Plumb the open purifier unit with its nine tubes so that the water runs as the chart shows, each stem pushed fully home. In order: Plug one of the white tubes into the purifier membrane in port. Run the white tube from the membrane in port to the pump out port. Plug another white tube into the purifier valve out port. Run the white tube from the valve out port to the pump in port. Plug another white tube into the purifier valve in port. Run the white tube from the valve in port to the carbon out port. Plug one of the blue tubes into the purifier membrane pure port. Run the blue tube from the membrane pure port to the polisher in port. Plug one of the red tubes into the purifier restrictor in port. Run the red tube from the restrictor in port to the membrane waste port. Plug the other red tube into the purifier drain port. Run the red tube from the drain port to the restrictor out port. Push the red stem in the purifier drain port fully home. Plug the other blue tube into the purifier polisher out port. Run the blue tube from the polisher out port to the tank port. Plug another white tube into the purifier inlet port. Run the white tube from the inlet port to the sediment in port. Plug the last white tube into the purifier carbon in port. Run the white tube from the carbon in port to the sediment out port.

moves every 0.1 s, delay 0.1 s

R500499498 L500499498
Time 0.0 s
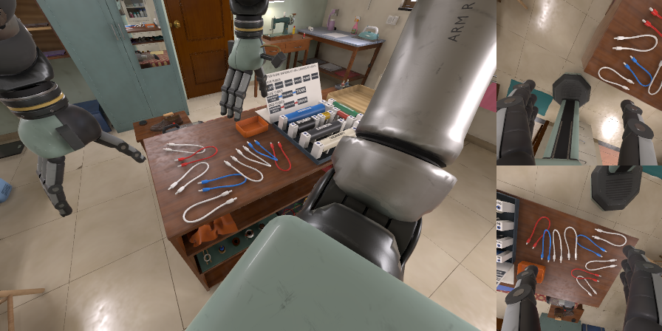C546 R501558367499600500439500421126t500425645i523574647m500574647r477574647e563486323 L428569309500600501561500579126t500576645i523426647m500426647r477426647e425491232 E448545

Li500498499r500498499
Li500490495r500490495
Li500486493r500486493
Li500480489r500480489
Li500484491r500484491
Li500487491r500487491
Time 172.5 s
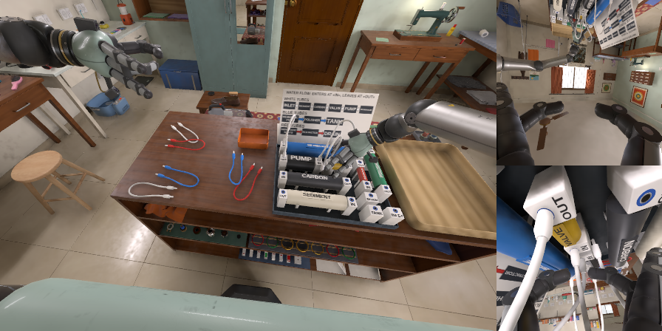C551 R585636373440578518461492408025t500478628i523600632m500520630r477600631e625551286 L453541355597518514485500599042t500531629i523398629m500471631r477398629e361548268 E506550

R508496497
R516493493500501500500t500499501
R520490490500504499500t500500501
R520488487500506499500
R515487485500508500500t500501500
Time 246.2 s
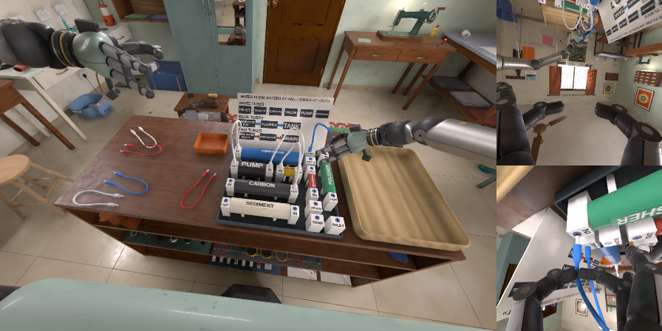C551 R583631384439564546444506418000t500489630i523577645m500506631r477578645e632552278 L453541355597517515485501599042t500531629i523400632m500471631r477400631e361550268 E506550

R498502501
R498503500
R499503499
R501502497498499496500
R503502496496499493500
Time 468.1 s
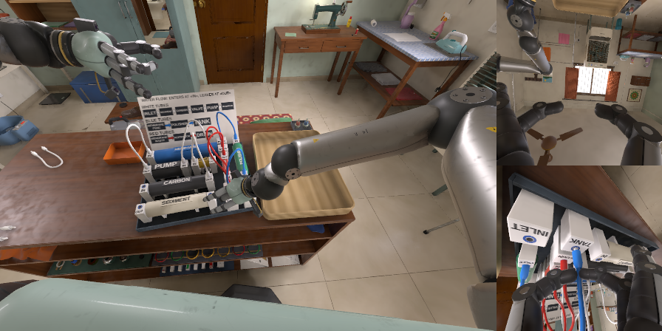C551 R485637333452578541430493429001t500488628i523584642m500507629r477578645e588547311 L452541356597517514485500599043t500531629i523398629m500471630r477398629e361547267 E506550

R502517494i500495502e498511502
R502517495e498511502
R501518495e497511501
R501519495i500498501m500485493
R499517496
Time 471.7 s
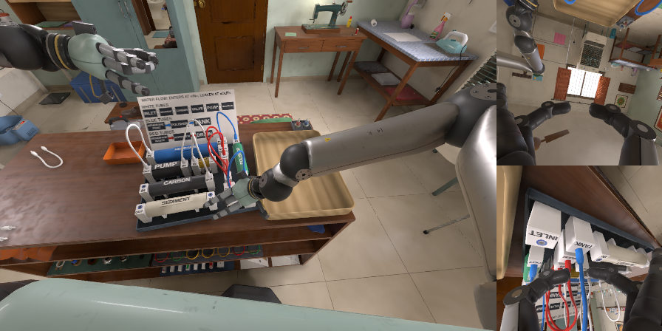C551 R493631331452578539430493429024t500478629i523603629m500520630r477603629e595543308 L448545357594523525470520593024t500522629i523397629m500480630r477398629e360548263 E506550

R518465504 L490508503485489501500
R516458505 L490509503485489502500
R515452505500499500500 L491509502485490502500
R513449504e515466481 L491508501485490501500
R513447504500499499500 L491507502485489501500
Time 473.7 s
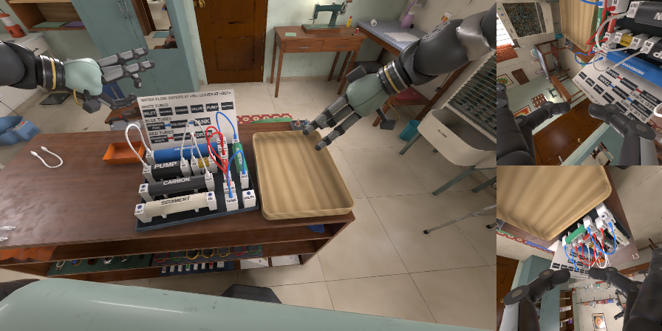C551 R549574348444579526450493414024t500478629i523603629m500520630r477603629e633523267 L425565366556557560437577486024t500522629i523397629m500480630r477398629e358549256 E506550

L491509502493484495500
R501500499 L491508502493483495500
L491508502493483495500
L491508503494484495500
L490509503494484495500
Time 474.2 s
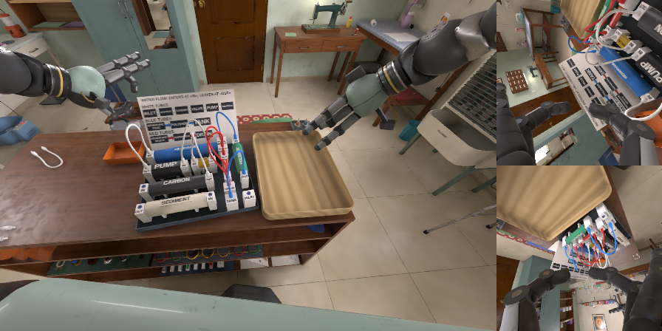C551 R549574348444579526449493414024t500478629i523603629m500520630r477603629e633523267 L419571368542561568454578458024t500522629i523397629m500480630r477398629e358549256 E506550

L491509502493483495500
L491509502493483495500
L491509503493484495500
L491508503493484495500
L493506502495487497500
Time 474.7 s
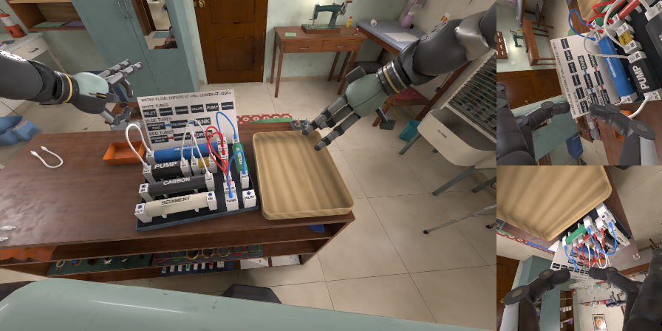C551 R549574348444579526449493414024t500478629i523603629m500520630r477603629e633523267 L413576370526567570481575436024t500522629i523397629m500480630r477398629e358549258 E506550

L497502500498494499500
hold
hold
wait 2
L501500499
hold
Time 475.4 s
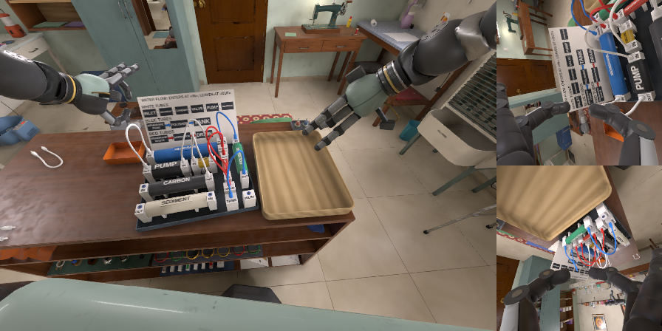C551 R549574348444579526449493414024t500478629i523603629m500520630r477603629e633523267 L412577370524567570483574435024t500522629i523397629m500480630r477398629e359549259 E506550

hold
hold
B500502501
B500508505
L500499499 B501517511
B501527516
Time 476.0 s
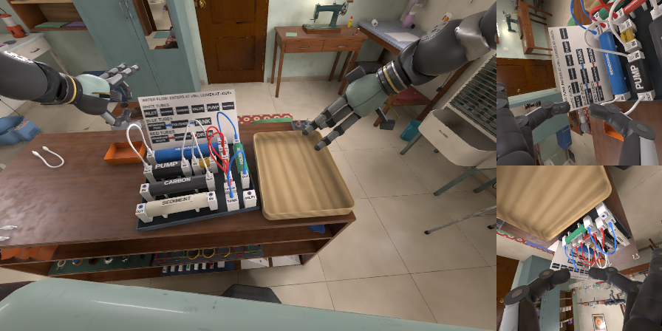C551 R549574348444578526449493414024t500478629i523603629m500520630r477603629e631523267 L412576370523567570482574435024t500522629i523397629m500480630r477398629e357549260 E506550

B501536521
B500544527
B500550531
B500556534
B500560537
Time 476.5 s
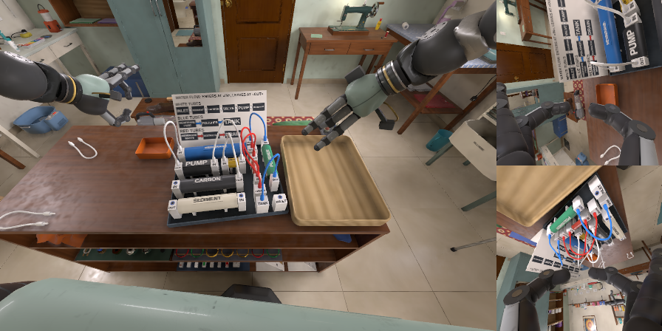C551 R549574348444579526449493414024t500478629i523603629m500520630r477603629e629523269 L412577370524567570483574435024t500522629i523397629m500480630r477398629e354548258 E506550

B500563539
B500566540
B500567541
L500499498 B500566541
B500564540
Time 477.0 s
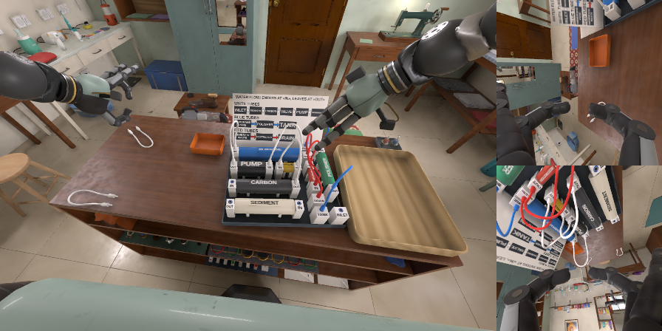C551 R549574348444579526449493414024t500478629i523603629m500520630r477603629e629523269 L412577370524567570483574435024t500522629i523397629m500480630r477398629e355548257 E506550

B500562538
B500557535
B500550531
B500544527
B500537522
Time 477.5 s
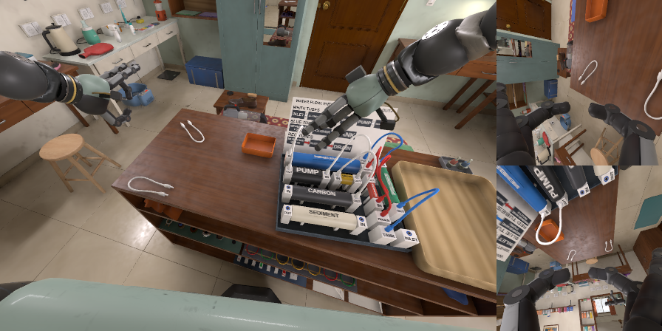C551 R550574348444579526449493414024t500478629i523603629m500520630r477603629e634523266 L413577370524567570483574435024t500522629i523397629m500480630r477398629e360548259 E506550

B501529518
B501519513
B500510506
hold
hold
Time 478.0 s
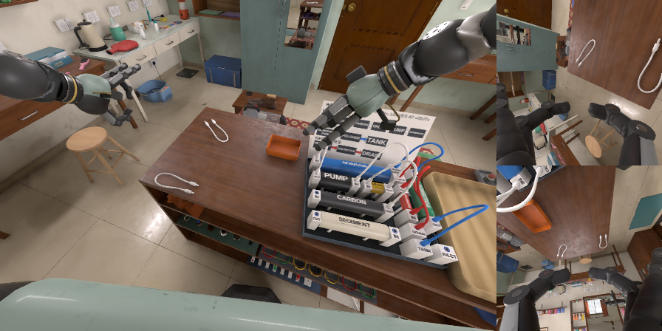C551 R550574348444579526449493414024t500478629i523603629m500520630r477603629e634523266 L413577370524567570483574435024t500522629i523397629m500480630r477398629e360548259 E506550

hold
hold
hold
hold
hold
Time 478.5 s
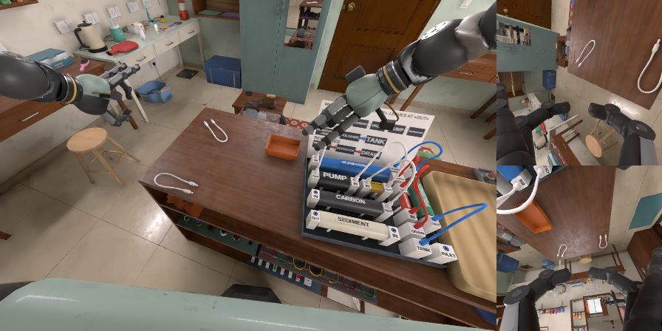C551 R549574348444579526449493414024t500478629i523603629m500520630r477603629e633523267 L412577370524567570483574435024t500522629i523397629m500480630r477398629e359548259 E506550

hold
hold
hold
L506521499493500503500
L511543499485501505500
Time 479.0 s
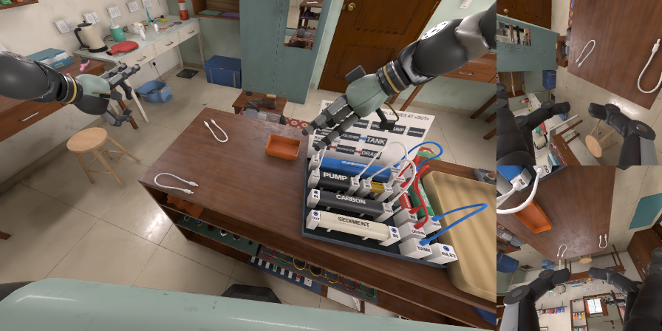C551 R549574348444579526449493414024t500478629i523603629m500520630r477603629e633523267 L413581370523570567482571432024t500522629i523397629m500480630r477398629e359548262 E506550

L514550499482501506500
L513550499482500507500
L513550498483500507500
L513549498483501507500e521501541
L513549498482501507500e525501543
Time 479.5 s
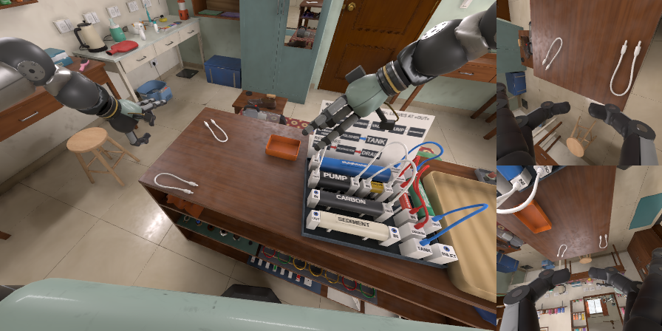C551 R549574348444579526449493414024t500478629i523603629m500520630r477603629e633523267 L420610369514591539474542413024t500522629i523397629m500480630r477398629e368549282 E506550

L513550499483500507500e528500542
L514551499483500507500e534496543
L512545499484501506500e536494540
L507527499490500504500e524496525
L502508498e511498510
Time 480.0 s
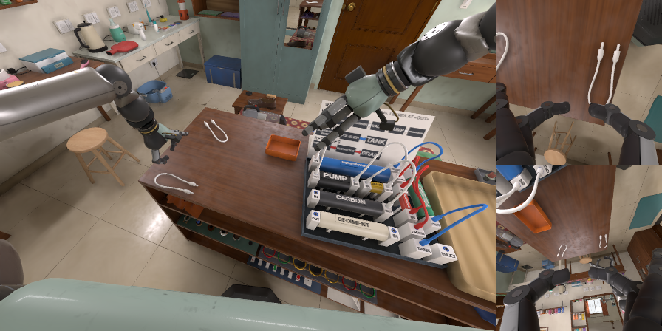C551 R549574348444579526449493414024t500478629i523603629m500520630r477603629e633523266 L426634369504599511470512405024t500522629i523397629m500480630r477398629e383547302 E506550

L499499497500500500500
hold
hold
hold
hold
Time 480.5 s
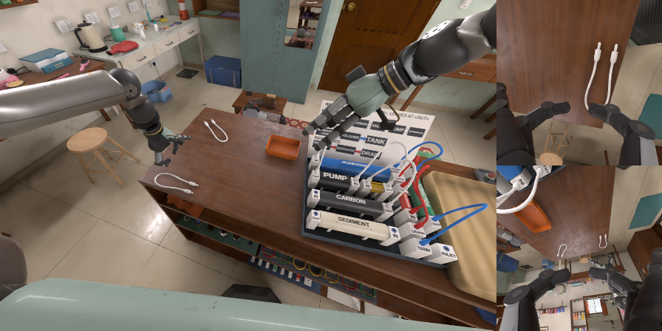C551 R549574348444579526449493414024t500478629i523603629m500520630r477603629e633523266 L426634369504599511470512405024t500522629i523397629m500480630r477398629e383546302 E506550

L501499500
L500499500
hold
hold
hold
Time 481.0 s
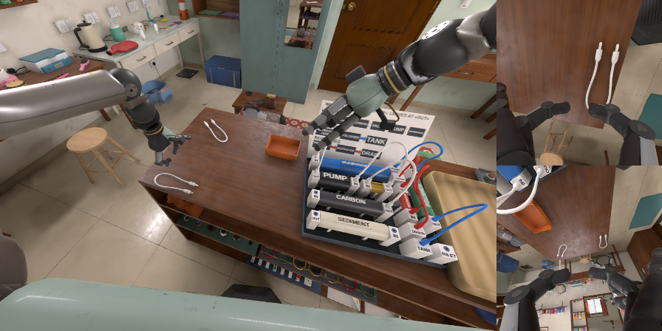C551 R549574348444579526449493414024t500478629i523603629m500520630r477603629e633523266 L426634369504599511470512405024t500522629i523397629m500480630r477398629e383546302 E506550

L487518500499501501500
L475537502497501501500
L473543502496501501500
L478539502497501501500
L485534501
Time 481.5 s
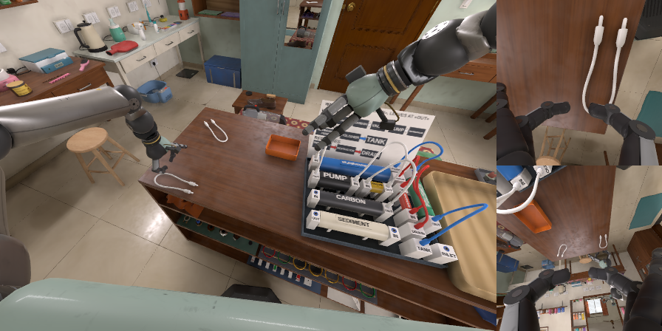C551 R549574348444579526449493414024t500478629i523603629m500520630r477603629e633523266 L416651370503600505469506405024t500522629i523397629m500480630r477398629e385554304 E506550

L491529500500500501500
L496522499500500501500e508508507
L499517498
L501511500
L501509499
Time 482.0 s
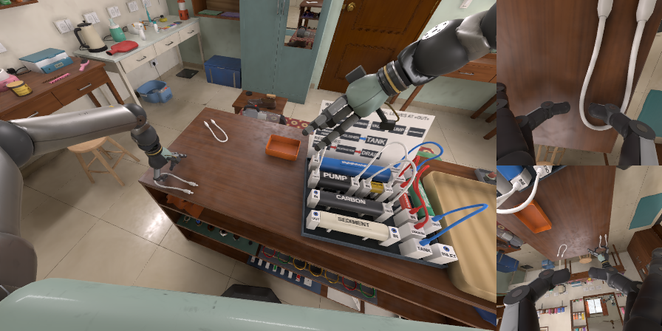C551 R549574348444579526449493414024t500478629i523603629m500520630r477603629e633523266 L413664371502600505469505405024t500522628i523397629m500480630r477398629e387559306 E506550

L500505499
hold
Lt500500502
hold
Lm500501500
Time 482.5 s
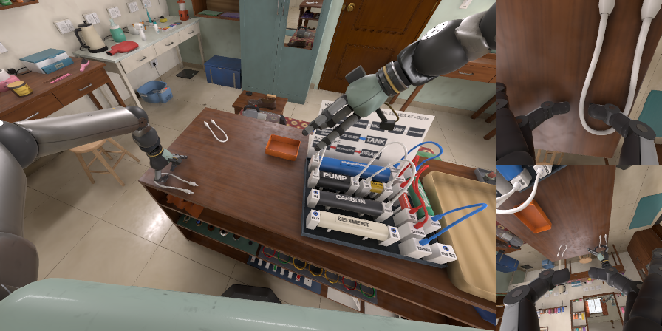C551 R549574348444579526449493414024t500478629i523603629m500520630r477603629e633523267 L413664371501600505469505405024t500521627i523397629m500480630r477398629e388559306 E506550

L500501499t500497502m500505500
hold
L500501499t500496501m500505500
Lm500505500
Lt500497501m500505500
Lm500505500
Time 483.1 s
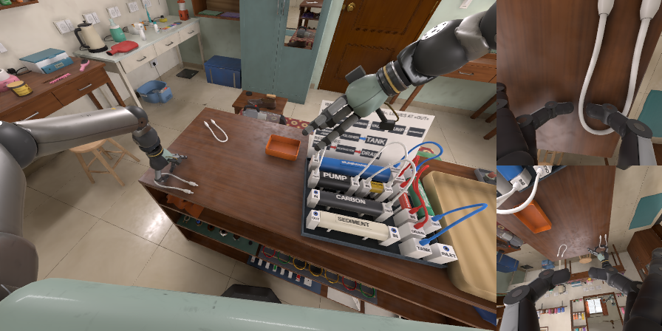C551 R549574348444579526449493414024t500478629i523603629m500520630r477603629e633523267 L413664371501600505469505405014t500518628i523397629m500486630r477398629e387559306 E506550

Lt500497501m500505500
L500500500t500497501m500505500
Lt500497501m500505500
L500499499t500496501m500505500
L500498499t500496501
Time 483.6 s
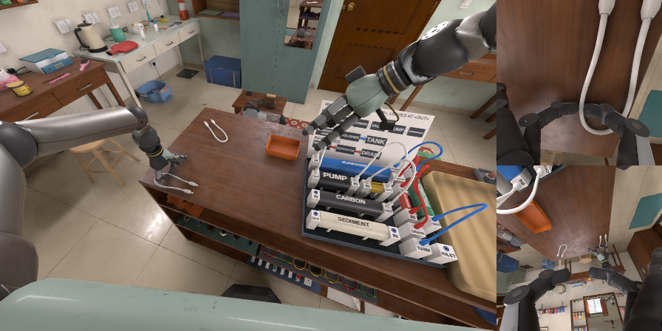C551 R549574348444579526449493414024t500478629i523603629m500520630r477603629e633523267 L413664371502600505469505405003t500514628i523397629m500493631r477398629e387559306 E506550

L500497499t500496501m500505500
L500497499t500495500m500506499
Lt500494499
Lt500496497i500501501m500507495
Lt500493495i500506505m500512492r500503503
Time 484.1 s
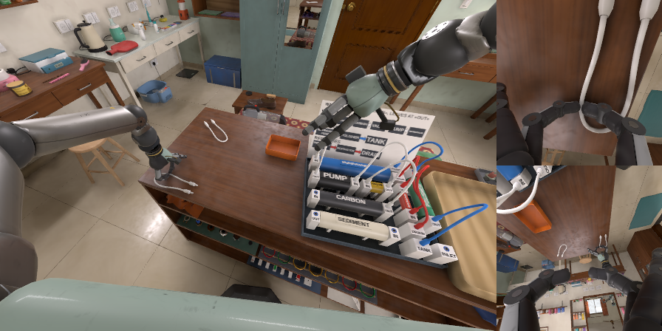C551 R549574348444579526449493414024t500478629i523603629m500520630r477603629e633523266 L413663371502600505469505405001t500512631i523397629m500494633r477398629e387559305 E506550

Lt500490493m500516488r500507506
Li500506505m500516489r500508506
L500499498i500506505r500507506
Li500506505r500506505
Li500507505r500507504
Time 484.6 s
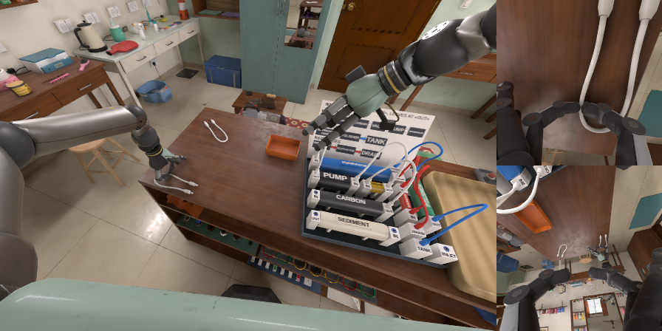C551 R549574348444579526449493414024t500478629i523603629m500520630r477603629e633523266 L413663370502600505469505405000t500512630i523405635m500494633r477406636e387559305 E506550

Li500507504
Li500506504r500503502
Li500506504
L499500498i500507504
L499496498i500504502
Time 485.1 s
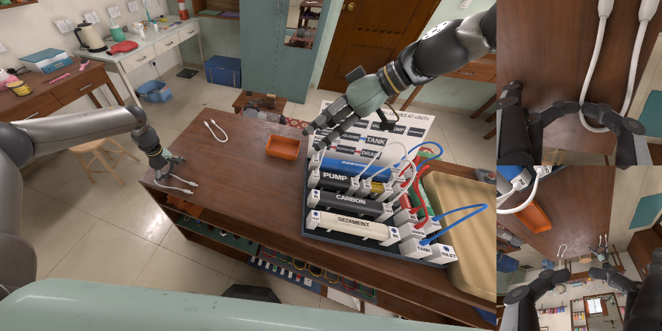C551 R549574348444579526449493414024t500478629i523603629m500520630r477603629e633523266 L413663371502600505469506405000t500512630i523413641m500494633r477412641e386559305 E506550

L499489498i500502501
L500481499i500503501
L500473500i500503501
L500466499502500499500
L501459499504500499500i500504502
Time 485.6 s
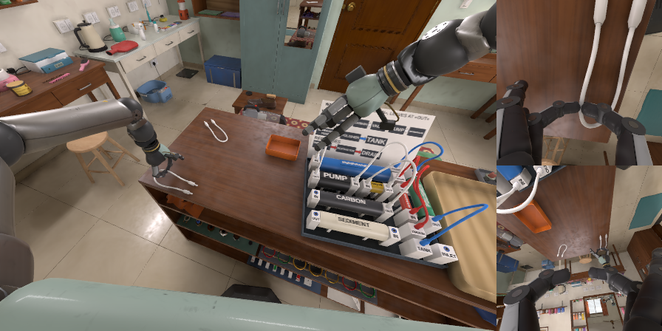C551 R549574348444579526449493414024t500478629i523603629m500520630r477603629e633523266 L412654370502600505469506405000t500512630i523419643m500494633r477413641e383554302 E506550

L500453498505501499500e487480487
L500451499506502498500e486481485
L500452499507505498500e487483484
L500458499508509499500i500501500
L500463498508512501500
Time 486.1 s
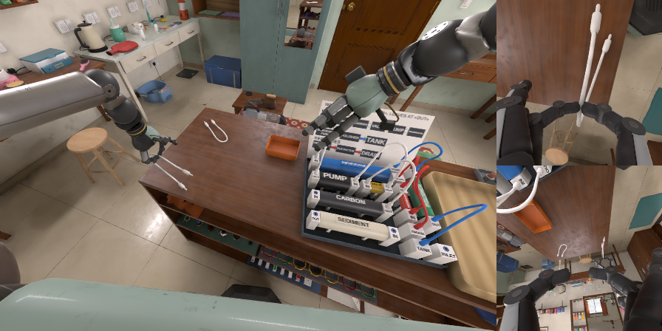C551 R549574348444579526449493414024t500478629i523603629m500520630r477603629e633523266 L413627370506598519462520410000t500512630i523422645m500494633r477413641e375545293 E506550

L501465499508514502500
L501467499509516502500
L500468498509517502500
L500469498508516502500
L501470498508516502500
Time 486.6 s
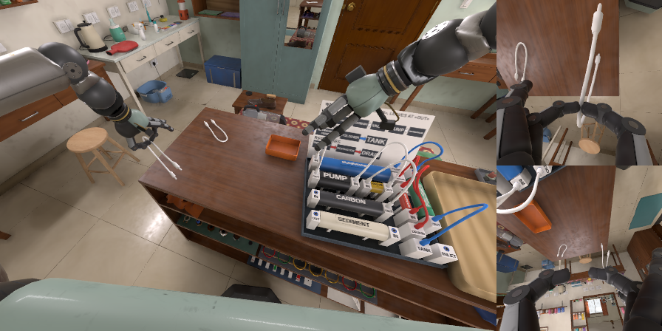C551 R549574348444579526449493414024t500478629i523603629m500520630r477603629e633523266 L413611370509595531439530427000t500512630i523423645m500494633r477413642e369542284 E506550

L502472499509516502500
L502474499509516503500
L503477498509516504500
L504478498509515504500
L504479498509515504500
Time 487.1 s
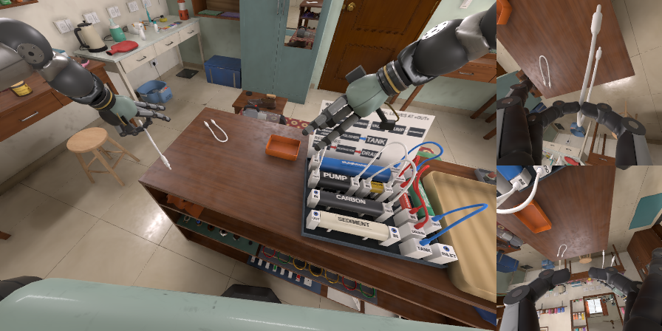C551 R549574348444579526449493414024t500478629i523603629m500520630r477603629e633523267 L414596370515588544417536457000t500512630i523423645m500494633r477413642e366541277 E506550

L504479498510515504500
L504478498510515504500
L504479497509515504500
L505479498509515504500
L505479498510515503500
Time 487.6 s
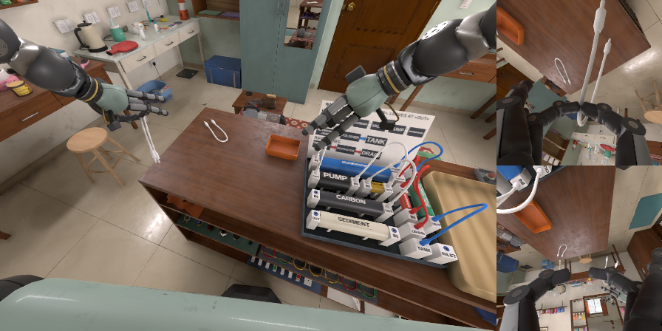C551 R549574348444579526449493414024t500478629i523603629m500520630r477603629e633523267 L416586370522582553407534486000t500512630i523423645m500494633r477413642e363542271 E506550

L507479497510515503500
L510479496511515503500
L515479496512515502500
L518480496512514501500
L519481496512514501500
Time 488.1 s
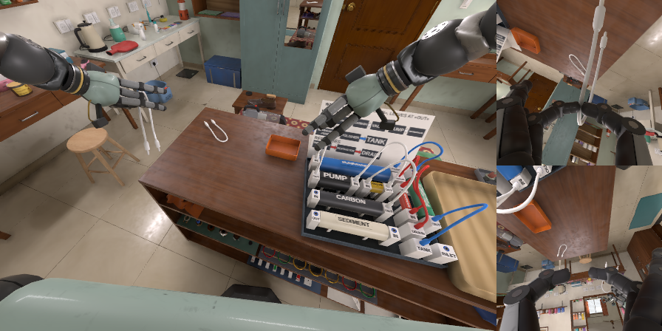C551 R549574348444579526449493414024t500478629i523603629m500520630r477603629e633523267 L423573369535570562406527522000t500512630i523423645m500494633r477413642e360544265 E506550

L520481496513514501500
L520480495513514501500
L520480495513513501500
L520481496513513501500
L521481495513514501500
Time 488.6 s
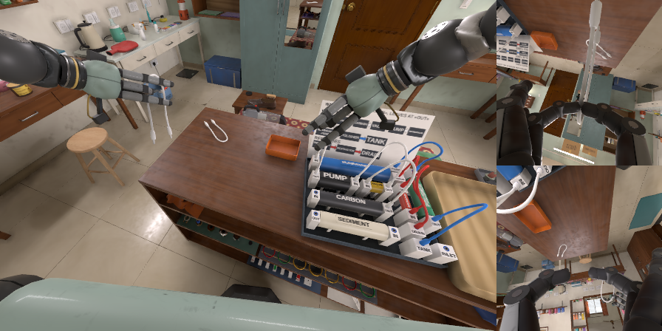C551 R549574348444579526449493414024t500478629i523603629m500520630r477603629e633523267 L433564368548557566414517548000t500512630i523423645m500494633r477413642e359546261 E506550

L524483495512514500500
L530486494511513498500
L538489493510513496500
L544492493508513495500e504495510
R489499503500496501500 L549494492507513494500
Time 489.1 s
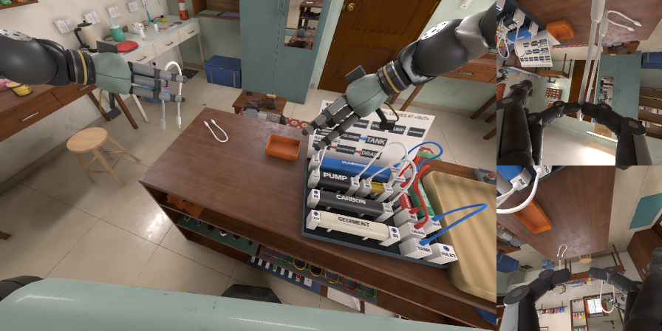C551 R549574348444579526449493414024t500478629i523603629m500520630r477603629e633523267 L450556366566542562429506570000t500512630i523423645m500494633r477413642e360546263 E506550

R468499511498489502500 L551494491507512493500
R452499516497484503500 L551497491507512492500
R446499518498482503500 L550497493507513492500
R447499518498482503500e456491542 L550496492507513493500
R448498517498483503500 L551495491507512493500
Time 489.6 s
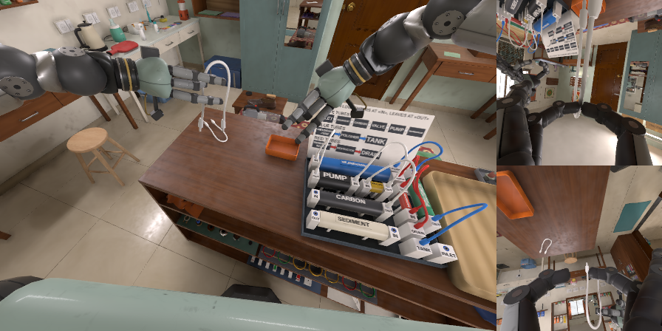C551 R528574355437577508473488405024t500478629i523603629m500520630r477603629e615518287 L479554362583526549449504586000t500512630i523423645m500494633r477413642e365544275 E506550

R461497511499487503500 L540496492506509494500e514496526
R482498504 L519497495e506497512
R498499499500499501500
hold
hold
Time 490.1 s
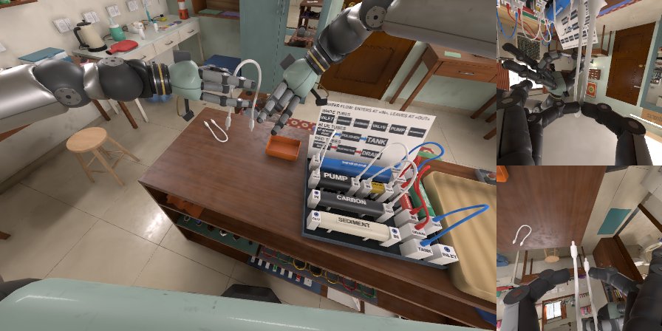C551 R514573360434575497488485402024t500478629i523603629m500520630r477603629e605518295 L492552359589517541458501591000t500512630i523423645m500494633r477413642e368543281 E506550

hold
L501500500500501500500
L501500499
hold
hold
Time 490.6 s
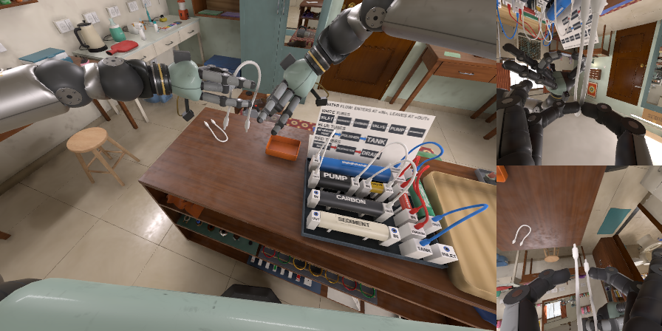C551 R514573360434575497488485402024t500478629i523603629m500520630r477603629e605518294 L492553359590517541459501591000t500512630i523423645m500494633r477413642e368543281 E506550

hold
hold
hold
hold
R494508498500506503500
